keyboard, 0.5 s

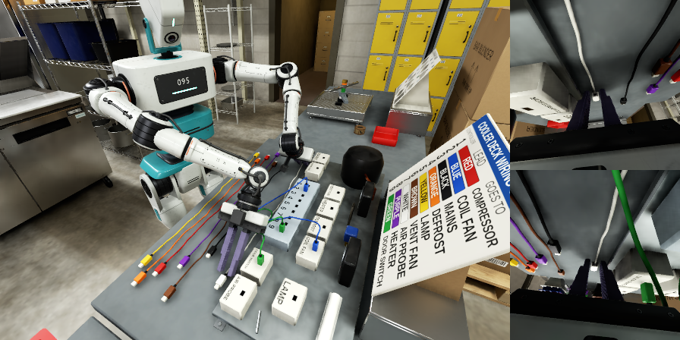R -93 579 398, -33 71 -62, 88 -1 -47, 22. L 196 580 928, 34 71 62, -88 0 48, 22. Base. Camera 599, -2 55 83, 100 3 0

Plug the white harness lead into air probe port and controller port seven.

R> a7 f1 s11 L> d5 w12
